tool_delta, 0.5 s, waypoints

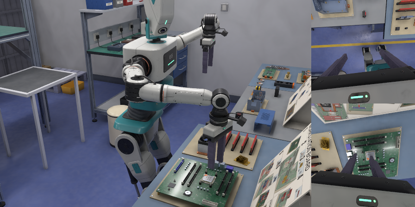R 217 671 987, -1 100 -1, -68 -1 -73, 50. L 280 497 1650, 0 100 0, -36 0 -93, 128. Base. Camera 756, -1 40 92, 100 2 0

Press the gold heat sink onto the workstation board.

R516320522501500503500 L500500500500500500500 B500500500
